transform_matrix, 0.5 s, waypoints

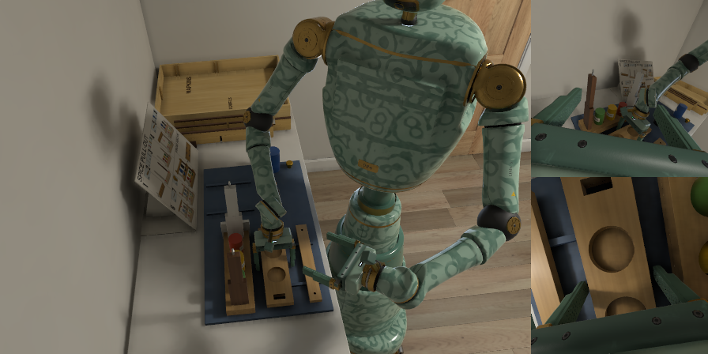R 361 -176 27, 20 17 -97, 63 -77 -1, 99. L 454 20 330, 0 -99 -11, -100 0 -1, 110. Base. Camera 1071 305 1250, -58 -41 -70, -55 84 -3
right matrix: 0.747 0.634 0.198 0.361 0.611 -0.773 0.170 -0.176 0.261 -0.006 -0.965 0.027; gripper: 0.099
left matrix: -0.006 -1.000 0.002 0.454 -0.108 -0.002 -0.994 0.020 0.994 -0.006 -0.108 0.330; gripper: 0.110
base: 0.000 0.000 0.000

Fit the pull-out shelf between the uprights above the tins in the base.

right matrix: 0.751 0.627 0.205 0.361 0.607 -0.779 0.160 -0.176 0.260 0.004 -0.965 0.027; gripper: 0.070
left matrix: -0.006 -1.000 0.002 0.454 -0.108 -0.002 -0.994 0.020 0.994 -0.006 -0.108 0.331
base: 0.000 0.000 0.001
